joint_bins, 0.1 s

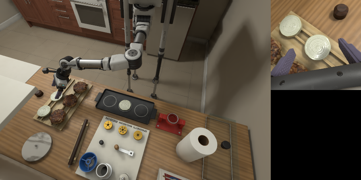R joints -8 88 93 90 118 54 -43, 784 -441 84, 43 -49 -76, -75 -67 1, 98. Torso joints 632. Base. Camera 1132 154 786, -55 -13 -83, -23 97 0

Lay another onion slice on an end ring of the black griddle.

131 127 131 123 128 124 129 226 125 128 128 128
